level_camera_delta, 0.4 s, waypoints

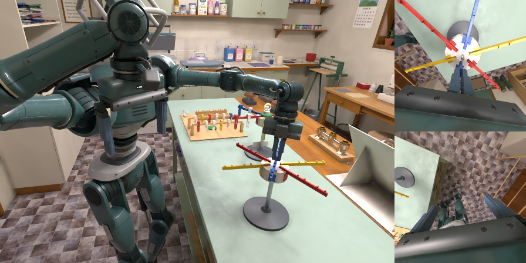R -114 221 427, 0 100 0, -69 0 -72, 110. L 267 403 663, -6 99 -13, 92 0 -40, 5. Base. Camera 1511, 1 44 90, 100 -3 0

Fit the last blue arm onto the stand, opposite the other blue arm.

R500499500 L498508494512500496495 B500500500
